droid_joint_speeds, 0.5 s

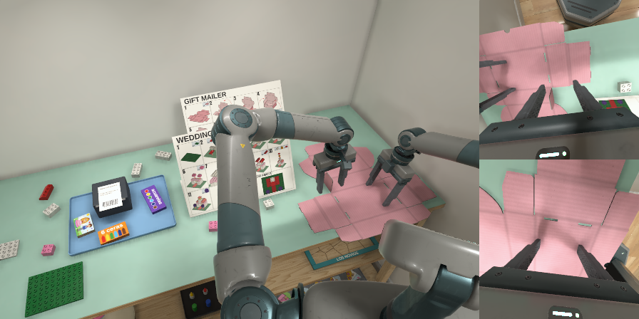R joints 100 27 -121 73 120 -65 -80, 703 -179 17, -9 18 -98, -90 -44 0, 96. L joints 108 16 -114 91 107 -65 95, 639 17 103, 6 -9 -99, -44 89 -11, 72. Torso joints 605. Base. Camera -167 222 987, 71 10 -70, 13 -99 -1

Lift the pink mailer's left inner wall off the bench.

[0.00, 0.00, 0.00, 0.00, 0.00, 0.00, 0.00, 0.25, -0.05, 0.18, -0.18, 0.40, -0.28, 0.22, 0.26, 0.44, 0.000, 0.000, 0.000, 0.000]
